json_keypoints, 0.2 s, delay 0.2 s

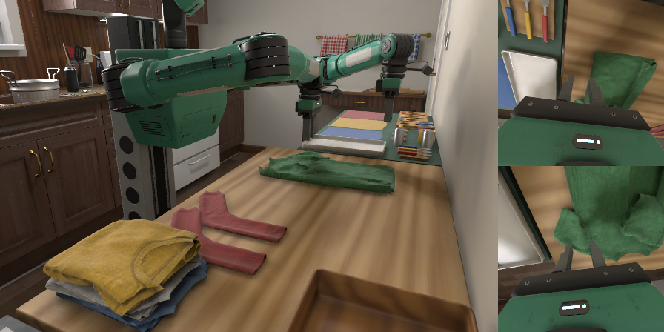R 466 143 86, 0 0 -100, 0 -100 0, 34. L 702 197 155, 0 0 -100, 2 -100 0, 29. Base. Camera 778 -946 352, -42 85 -32, 90 44 -1
{"right": {"points": [466.3, 142.7, 206.2, 466.3, 169.7, 86.2, 466.3, 115.8, 86.2]}, "left": {"points": [702.0, 196.9, 275.3, 702.1, 172.1, 155.3, 701.3, 221.2, 155.2]}, "base": [0.0, 0.0, 0.000]}

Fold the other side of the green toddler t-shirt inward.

{"right": {"points": [464.2, 179.7, 188.9, 464.6, 208.8, 68.9, 464.6, 150.8, 68.9]}, "left": {"points": [710.0, 188.7, 276.9, 710.2, 164.0, 156.9, 709.4, 213.1, 156.9]}, "base": [0.0, -0.1, 0.000]}
